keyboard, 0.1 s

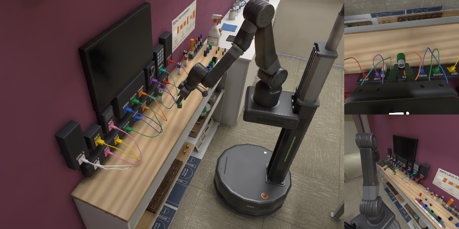R 39 945 1157, -38 91 18, -42 1 -91, 17. Base. Camera 1113, 0 67 74, 100 0 0

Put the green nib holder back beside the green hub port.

> a10 r1 s23 x3
